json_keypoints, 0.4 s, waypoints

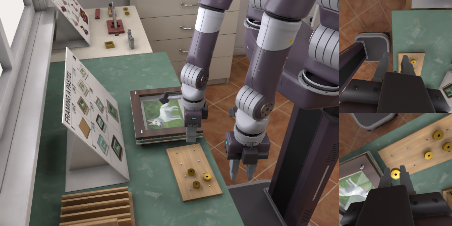R 381 73 87, 0 0 -100, 24 97 0, 22. L 320 317 162, -1 1 -100, 98 -19 -1, 30. Base. Camera 620 822 792, -17 -77 -62, -98 21 1
{"right": {"points": [380.8, 72.6, 207.2, 376.1, 52.6, 87.1, 385.9, 93.1, 87.2]}, "left": {"points": [320.5, 315.6, 282.3, 344.4, 312.1, 162.1, 295.2, 321.7, 162.5]}, "base": [0.0, 0.0, 0.000]}

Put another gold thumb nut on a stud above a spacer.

{"right": {"points": [360.6, -88.8, 222.3, 356.2, -99.6, 102.5, 362.2, -80.3, 102.2]}, "left": {"points": [359.7, 210.3, 189.4, 382.7, 202.0, 69.3, 336.4, 221.4, 69.6]}}
